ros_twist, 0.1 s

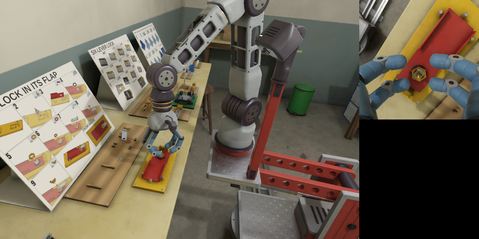R 574 321 50, -10 14 -98, 79 61 1, 28, tips 18 -23 131, 18 21 131, -18 21 131, -18 -21 131. Base. Camera 440 942 539, 12 -86 -49, -98 -19 8

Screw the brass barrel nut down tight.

twist: {linear: {x: 0.001, y: 0.000, z: -0.018}, angular: {x: 0.00, y: 0.00, z: 0.00}}
gripper: {position: 0.027}
thumb: {thumb_x: 0.000, thumb_y: 0.000, thumb_z: 0.000}
index: {index_x: 0.000, index_y: 0.000, index_z: 0.000}
middle: {middle_x: 0.000, middle_y: 0.000, middle_z: 0.000}
ring: {ring_x: 0.000, ring_y: -0.016, ring_z: -0.001}
cmd_vel: {linear: {x: 0.000, y: 0.000}, angular: {z: 0.00}}
